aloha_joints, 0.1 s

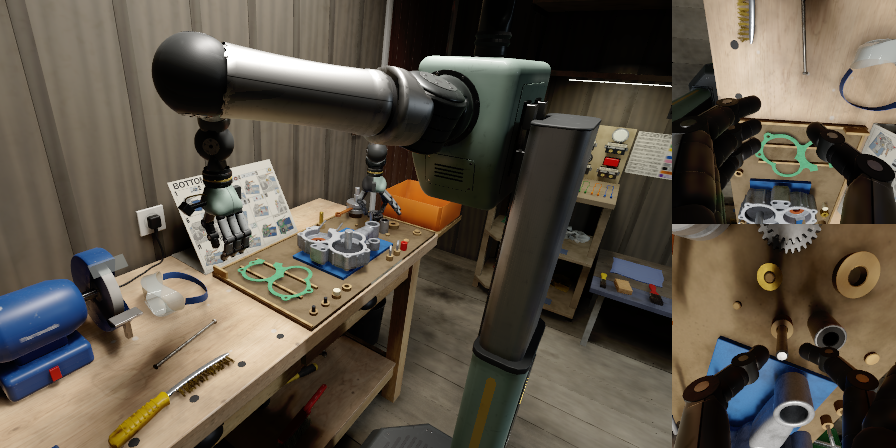R joints 94 52 -124 98 -59 -1 -76, 494 -344 95, -1 0 -100, -86 -51 1, 28, tips 0 -23 145, 23 102 129, 0 22 146, -23 102 129. L joints 112 66 -120 115 -77 4 -44, 451 370 232, -1 0 -100, 100 -1 -1, 42, tips 0 31 144, 23 -30 146, 0 -29 146, -23 -29 146. Torso joints 920. Base. Camera -198 833 632, 54 -74 -40, -80 -60 4
[1.960, 1.147, -2.101, 1.998, -1.351, 0.074, -0.759, 0.33, 0.000, 0.031, 0.144, 0.023, -0.030, 0.146, 0.000, -0.029, 0.146, -0.023, -0.029, 0.146, 1.636, 0.913, -2.162, 1.709, -1.037, -0.026, -1.327, 0.22, 0.000, -0.023, 0.145, 0.023, 0.102, 0.129, 0.000, 0.022, 0.146, -0.023, 0.102, 0.129, 0.920, 0.000, 0.000, 0.000]

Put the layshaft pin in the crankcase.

[1.960, 1.148, -2.101, 1.998, -1.352, 0.074, -0.759, 0.33, 0.000, 0.031, 0.144, 0.023, -0.029, 0.146, 0.000, -0.029, 0.146, -0.023, -0.029, 0.146, 1.626, 0.911, -2.163, 1.704, -1.027, -0.032, -1.329, 0.22, 0.000, -0.023, 0.145, 0.023, 0.102, 0.129, 0.000, 0.022, 0.146, -0.023, 0.102, 0.129, 0.920, 0.000, 0.000, 0.000]
